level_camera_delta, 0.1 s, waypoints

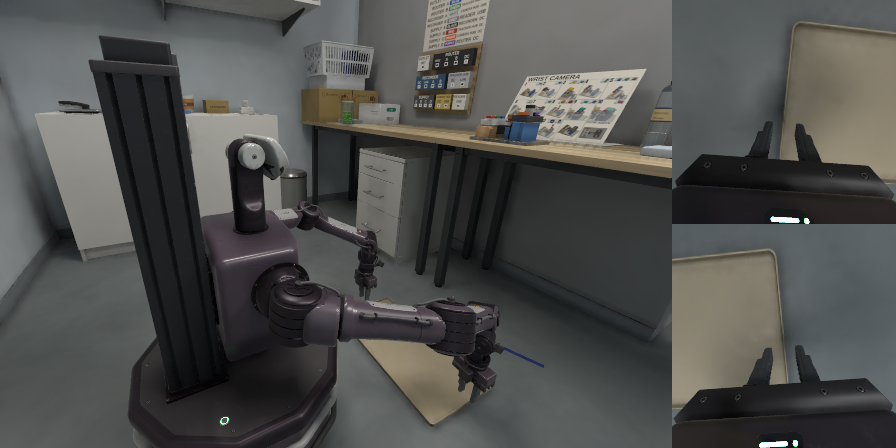R 419 803 655, 0 100 0, 48 0 -88, 32. L 147 804 1141, 0 100 -1, 49 -1 -87, 32. Base. Camera 868, 1 37 93, 100 -2 0

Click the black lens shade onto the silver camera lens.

R501540501500500500500 L502539500500500500499 B500500500
